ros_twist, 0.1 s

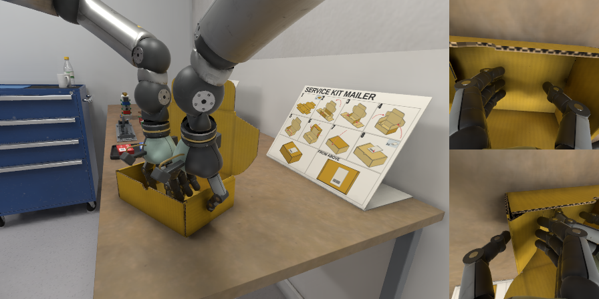R 460 -154 60, 22 24 -94, -11 97 22, 40, tips 0 -31 144, 23 30 146, 0 27 146, -23 26 146. L 466 -22 21, 4 -2 -100, -4 100 -2, 65, tips 0 42 145, 23 -41 146, 0 -41 147, -23 -40 147. Base. Camera 148 -485 310, 73 62 -31, 65 -76 3

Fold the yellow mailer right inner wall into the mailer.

right_twist: {linear: {x: 0.001, y: -0.012, z: -0.025}, angular: {x: -0.11, y: -0.10, z: -0.05}}
right_gripper: {position: 0.035}
right_thumb: {thumb_x: 0.000, thumb_y: 0.000, thumb_z: 0.000}
right_index: {index_x: 0.000, index_y: -0.010, index_z: 0.005}
right_middle: {middle_x: 0.000, middle_y: 0.000, middle_z: 0.000}
right_ring: {ring_x: 0.000, ring_y: -0.018, ring_z: 0.000}
left_twist: {linear: {x: 0.000, y: 0.000, z: 0.000}, angular: {x: 0.00, y: 0.00, z: 0.00}}
left_gripper: {position: 0.070}
left_thumb: {thumb_x: 0.000, thumb_y: 0.000, thumb_z: 0.000}
left_index: {index_x: 0.000, index_y: 0.000, index_z: 0.000}
left_middle: {middle_x: 0.000, middle_y: 0.000, middle_z: 0.000}
left_ring: {ring_x: 0.000, ring_y: 0.000, ring_z: 0.000}
cmd_vel: {linear: {x: 0.000, y: 0.000}, angular: {z: 0.00}}
